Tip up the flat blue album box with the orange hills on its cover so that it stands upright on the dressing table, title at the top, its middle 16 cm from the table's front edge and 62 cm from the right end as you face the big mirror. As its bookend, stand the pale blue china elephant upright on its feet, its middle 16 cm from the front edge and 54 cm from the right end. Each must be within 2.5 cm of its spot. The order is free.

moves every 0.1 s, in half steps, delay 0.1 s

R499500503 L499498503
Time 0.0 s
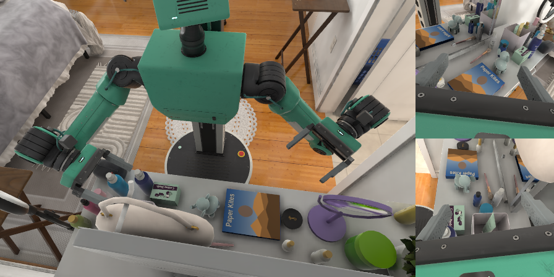C558 R437644307580553472487470406110e352691361 L557642318420530449446498584110e613712378

R499498503 L499496503
R497492503e503492497 L499490503e498492501
R497482503e503482497 L497482503e498484501
R497474503e503474497 L497474503e498476501
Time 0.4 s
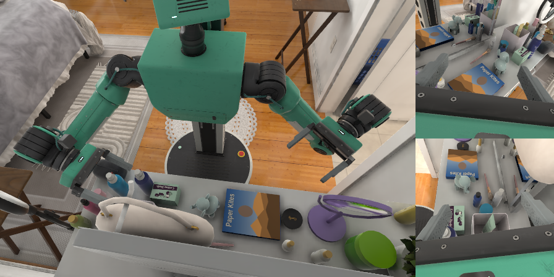C558 R437642307580553472487470406110e352688361 L557640318420530449446498584110e613709378

R499466503e505468496 L499466503e498468501
R499458503e504460494 L499458503e500460500
R499452503e504454492 L499450503e505454496
R497448503e503452490 L499446503e508450493
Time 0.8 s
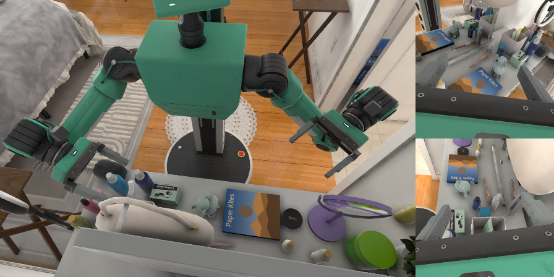C558 R437633307580553472487470406110e352680360 L557631318420530449446498584110e614701377

R497454503e504456492 L499452503e503456497
R499460503e505460496 L497460503e498462501
R499460503e505460496 L497460503e497462503
R499458503e505458496 L497458503e496460501
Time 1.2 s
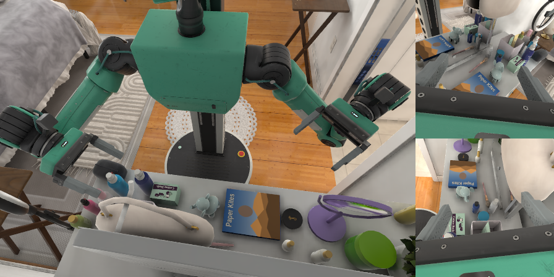C558 R437623307580553472487470406110e352670360 L557621318420530449446498584110e614691377

R499454503e504456494 L499454504e500458500
R497456503e502458495 L499456503e500458500
R497458503e502460495 L499458503e500460500
R497460503e505462496 L497458503e500462500
